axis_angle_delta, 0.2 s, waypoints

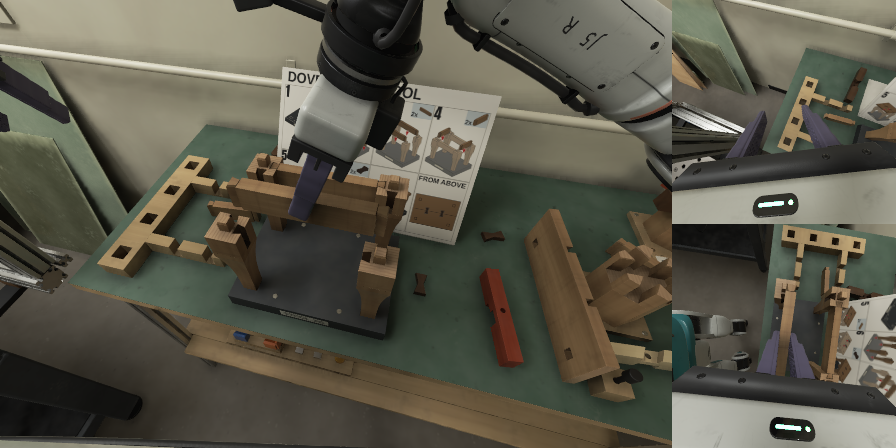R 389 49 286, 8 32 -94, 97 -23 0, 17. L 512 445 311, 55 17 -82, 30 -95 0, 66. Base. Head 2 52. Camera 145 3 553, 62 2 -79, 3 -100 0

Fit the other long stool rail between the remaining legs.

right position: -0.5 1.2 -2.1; rotation: 0.44 -0.10 0.89 1.0; gripper: 0.0
left position: 0.0 -0.1 0.0; rotation: -0.48 -0.28 -0.83 0.1
base: 0.0 0.0 0.0
